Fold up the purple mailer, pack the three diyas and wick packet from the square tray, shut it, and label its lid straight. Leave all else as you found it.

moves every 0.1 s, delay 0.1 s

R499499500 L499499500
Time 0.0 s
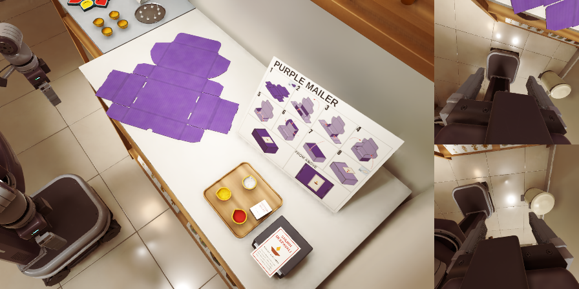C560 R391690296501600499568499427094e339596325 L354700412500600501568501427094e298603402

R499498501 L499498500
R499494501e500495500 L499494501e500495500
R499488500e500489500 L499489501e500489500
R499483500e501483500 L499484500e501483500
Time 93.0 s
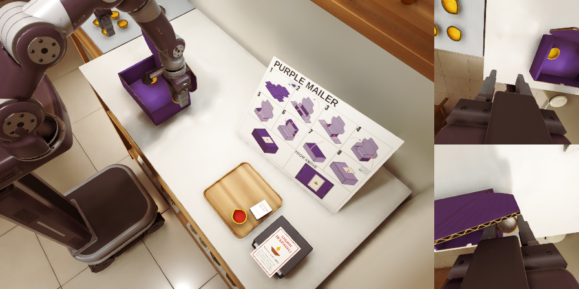C560 R462701412500600499562499422045e436583390 L395688476500600500562500422044e371569452

R469500543
R469502544
R471507541
R477522533
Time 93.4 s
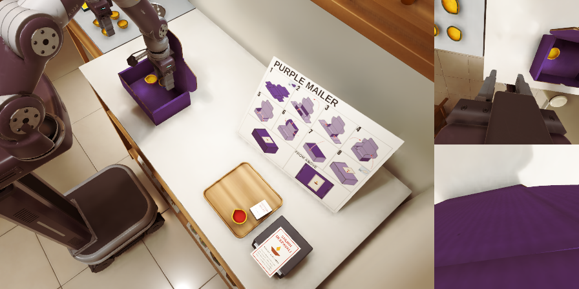C560 R449702431500600499562499422045e427587400 L395688476500600500562500422044e371569452

R484537523
R492547511
R497549503
R499536499
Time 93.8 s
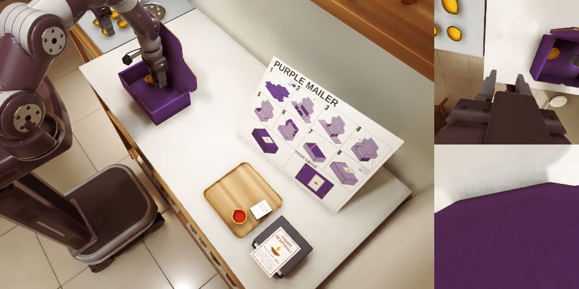C560 R443718439499600498562499422045e426604407 L395688477500600500562500421044e371569452

R500518499502500499510
R500506499
hold
R500500499500500500500
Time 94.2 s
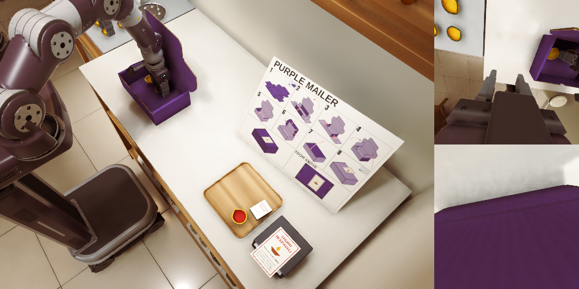C560 R443725439500600500562500422055e426607408 L395688476500600500562500422044e371569452

R500496499
R500477499
R500456498
R503447493500501500500
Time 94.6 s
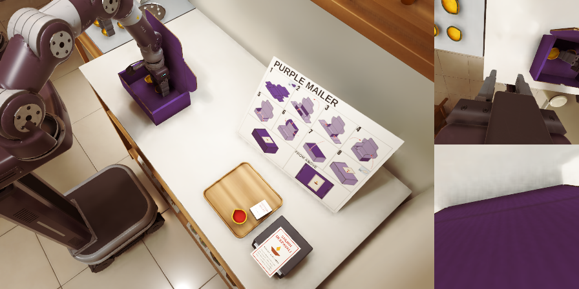C560 R443719439500600500562500422055e425599406 L395688477500600500562500422044e371569452

R507450485500502500500
R514465471499506500500
R521481458499510501503
R525493451499512501500
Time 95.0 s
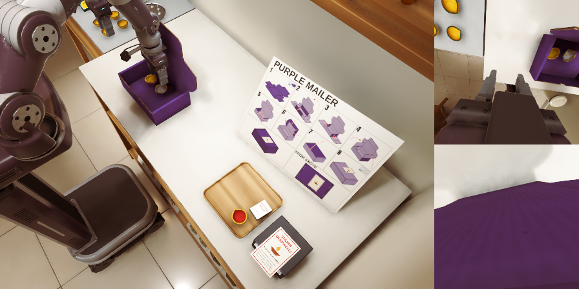C560 R447702431500600500558500418057e428585397 L395688476500600500562500422044e371569452

R525497449499513500500
R525499449500512500500e524490476 Le499500500
R525499450500512500500
R525499449499512500500
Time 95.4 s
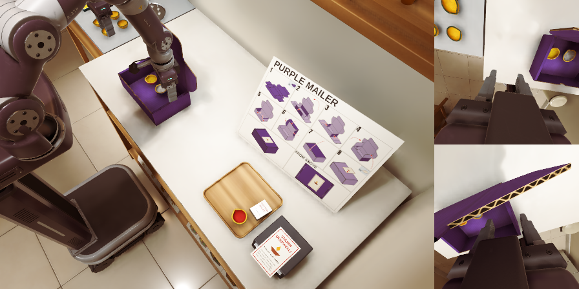C560 R458701410499600501542501409058e438580386 L395688476500600500562500422044e371569452

R525500450499512499503
R525500449499511499500
R525500449499511500500
R525501450499512500500
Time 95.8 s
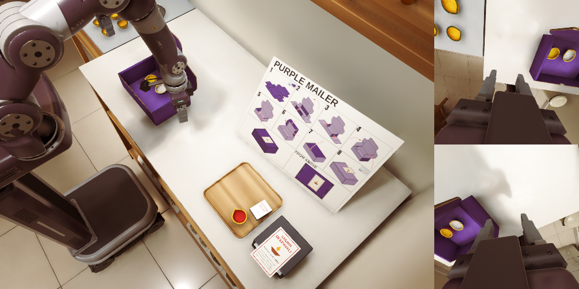C560 R469701389500600501527501404061e447579373 L395688476500600500562500422044e371569452

R526502450499512499500
R526504451499512499500
R527505451499512500503
R527506451499512500500
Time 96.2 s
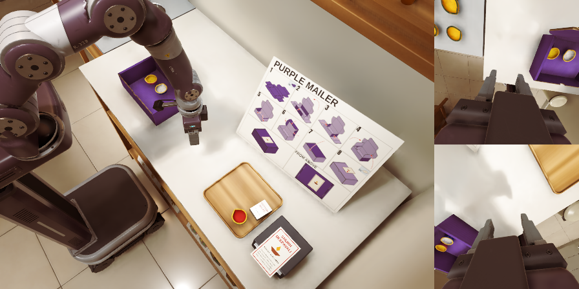C560 R481702369500600500509500400061e455582359 L395688476500600500562500422044e371569452

R527506451499512499500
R527506451499512499500
R527506451499511499500
R528506451499511499500
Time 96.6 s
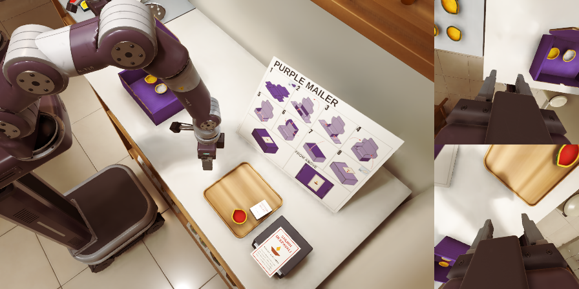C560 R493705349499600500492500400064e461587344 L395688476500600500562500422044e371569452

R528506451499512500503
R527506452499512500500
R527507452499512499500
R528507451499512499500
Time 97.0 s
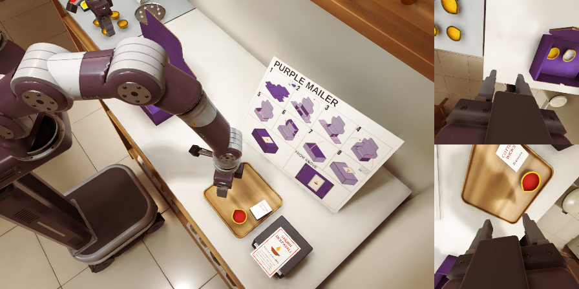C560 R505708329499600500476500403067e465595331 L395688476500600500562500422044e371569452

R525506454499511499500
R515503471499507499500
R505500489
hold
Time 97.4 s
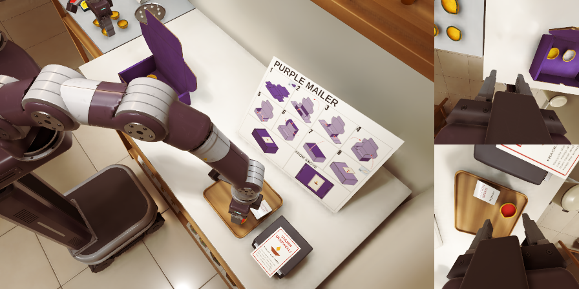C560 R513710314499600500464500407067e466603324 L396688476500600500562500422044e371569452

R499498500500500499500
R499499500
hold
hold
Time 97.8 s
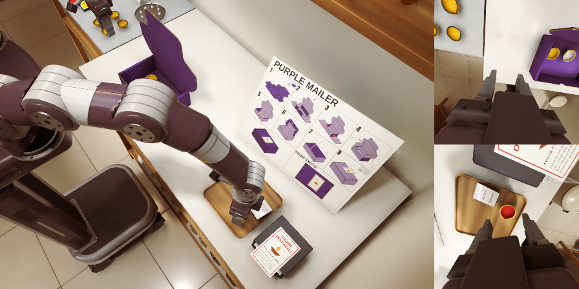C560 R513710314500600500463500407067e466603324 L395688476500600500562500422044e371569452

hold
R498511499
R497523498
R497530498
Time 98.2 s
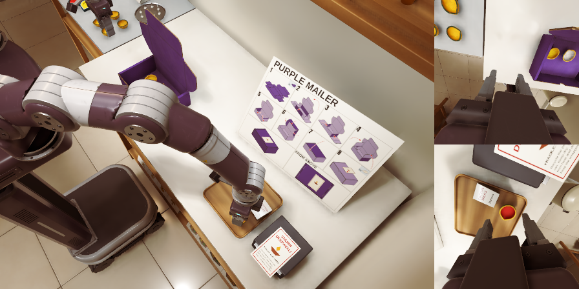C560 R513714314500600500463500407067e467607324 L395688476500600500562500422044e371569452

R498528499
R498520500
R498510501
R499503501
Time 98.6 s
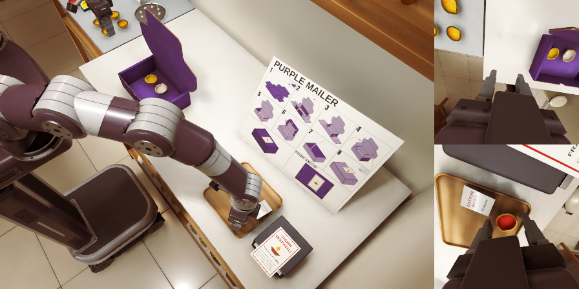C560 R513724313500600500463500407067e468615323 L396688476500600500562500421044e371569452

hold
hold
R499498500500500500475
hold
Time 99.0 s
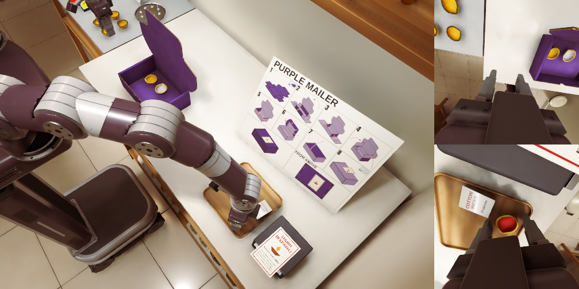C560 R513725313500600500464500407067e468615323 L395688476500600500562500422044e371569452

hold
hold
R499498500
R499492500500500500494
R499483500
